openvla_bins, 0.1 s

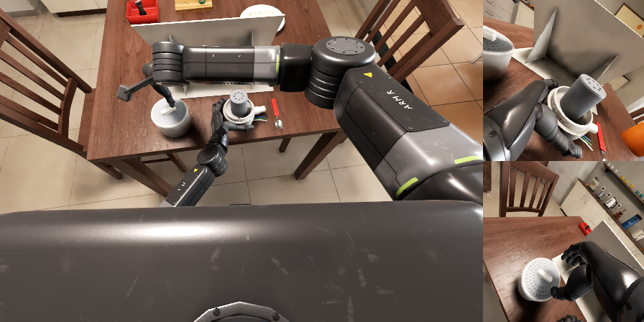R -224 -194 605, -7 31 95, -62 -76 20, 63, tips 15 8 125, 21 86 126, 4 86 126, -13 86 122, -28 88 109. L -12 -166 726, 70 -45 56, 67 69 -28, 96, tips 15 24 116, 21 -118 117, 4 -118 118, -13 -119 114, -28 -115 94. Base. Camera 656, 0 -37 -93

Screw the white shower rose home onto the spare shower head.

126 131 136 124 132 126 168 128 128 128 128 128 128 128 128 128 128 128 128 128 128 128 128 128 128 128 128 128 255 128 128 128 128 128 128 128 128 128 128 128 128 128 128 128 128 128 128
